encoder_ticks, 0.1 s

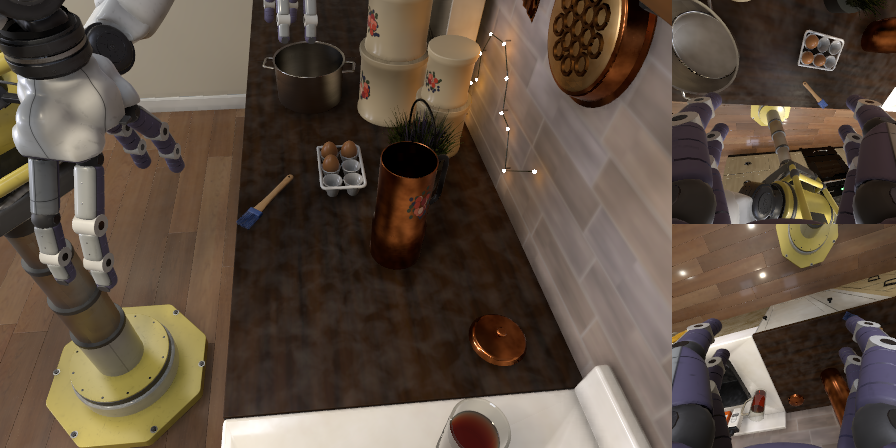R joints 125 13 -87 85 -57 103 142, 571 0 1265, 0 0 -100, -41 91 0, 202, tips 29 -117 235, 29 116 235, -29 116 235, -29 -116 235. L joints 31 116 0 109 -45 101 -21, 393 627 1260, 10 -24 -96, 73 -64 24, 202, tips 29 117 235, 29 -117 234, -29 -117 234, -29 117 234. Torso joints 572. Camera 1091 -228 1765, -37 56 -74, 83 55 1
3468,2198,1056,3013,1405,3215,3668,202,29,-117,235,29,116,235,-29,116,235,-29,-116,235,2401,3363,2043,3290,1540,3194,1811,202,29,117,235,29,-117,234,-29,-117,234,-29,117,234,572

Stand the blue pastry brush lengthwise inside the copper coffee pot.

3469,2196,1056,3012,1405,3216,3667,202,29,-117,235,29,116,235,-29,116,235,-29,-116,235,2445,3341,2005,3295,1540,3193,1844,202,29,117,235,29,-117,234,-29,-117,234,-29,117,234,572
